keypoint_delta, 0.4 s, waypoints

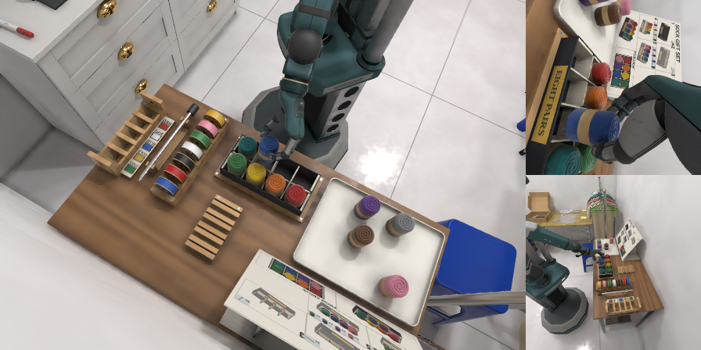R 68 709 373, -56 79 -25, 41 0 -91, 44, tips 15 16 124, 21 75 125, 4 74 125. Base. Camera 1632, 6 92 38, 100 -7 0

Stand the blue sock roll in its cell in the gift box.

R500518500506500486494500513t501514498i499491498m500497499 B500500500
